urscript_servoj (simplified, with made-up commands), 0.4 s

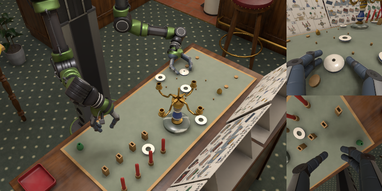R joints 22 12 109 39 -105 119, 525 -328 162, 1 -3 -100, -57 -82 2, 31, tips 0 -25 145, 12 24 146, -12 24 147. L joints 45 -9 88 64 -106 -14, 455 286 31, 86 -39 -34, -46 -87 -16, 60, tips 0 39 146, 12 -38 147, -12 -38 147. Torso joints 718. Base. Camera 1182 -725 1112, -50 48 -72, 72 70 -4
right: servoj([0.3792, 0.2181, 1.8973, 0.6844, -1.8349, 2.0721])
right: rq_move(192)
right: set_thumb([0.000, -0.025, 0.145])
right: set_index([0.012, 0.024, 0.146])
right: set_middle([-0.012, 0.024, 0.147])
left: servoj([0.7873, -0.1651, 1.5323, 1.1175, -1.8491, -0.2397])
left: rq_move(134)
left: set_thumb([0.000, 0.039, 0.146])
left: set_index([0.012, -0.038, 0.147])
left: set_middle([-0.012, -0.038, 0.147])
set_torso([0.718])
set_base([0.000, 0.000, 0.0000])

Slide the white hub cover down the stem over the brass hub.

left: servoj([0.7872, -0.1594, 1.5141, 1.1122, -1.8430, -0.2506])
set_base([0.000, 0.000, -0.0002])
